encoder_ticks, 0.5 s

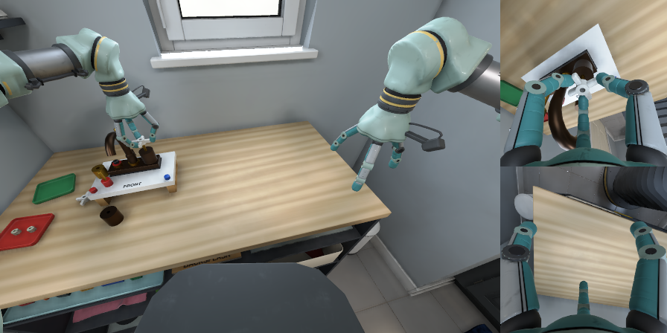R joints 105 54 -83 110 -123 133 100, 439 -282 202, 0 0 -100, 0 100 0, 142, tips 0 -82 147, 71 41 147, -71 41 147. L joints 115 39 -117 67 -102 106 -87, 591 340 174, 0 1 -100, 23 -97 -1, 37, tips 0 30 147, 21 -13 145, -21 -13 145. Torso joints 310. Base. Camera 109 -1 510, 72 -1 -69, -1 -100 0
3244,2661,1107,3298,644,3557,3183,142,0,-82,147,71,41,147,-71,41,147,3360,2488,713,2816,886,3259,1058,37,0,30,147,21,-13,145,-21,-13,145,310,0,0,2048

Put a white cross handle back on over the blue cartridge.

3244,2661,1107,3298,644,3557,3183,142,0,-82,147,71,41,147,-71,41,147,3340,2496,721,2825,887,3237,1073,22,0,21,144,20,-7,144,-20,-7,144,310,0,0,2048
